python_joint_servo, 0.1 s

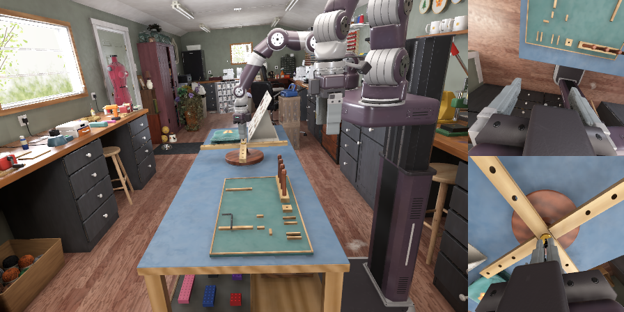R joints 4 52 18 77 0 34 -160, 524 -218 124, -1 0 -100, 40 92 -1, 8. L joints 42 6 13 123 0 38 -42, 280 386 314, 0 0 -100, 0 -100 0, 94. Torso joints 870. Base. Camera 466 1061 484, 8 -94 -34, -100 -6 -7
right.servo_j([0.062, 0.906, 0.307, 1.342, -0.007, 0.591, -2.787])
right.gripper.move(0.008)
left.servo_j([0.734, 0.107, 0.222, 2.152, 0.001, 0.662, -0.735])
left.gripper.move(0.094)
torso.move(0.870)
base.move(0.000, 0.000, 0.000)

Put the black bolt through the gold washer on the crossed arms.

right.servo_j([0.061, 0.915, 0.309, 1.336, -0.007, 0.583, -2.786])
right.gripper.move(0.000)
left.servo_j([0.735, 0.107, 0.222, 2.152, 0.001, 0.661, -0.736])
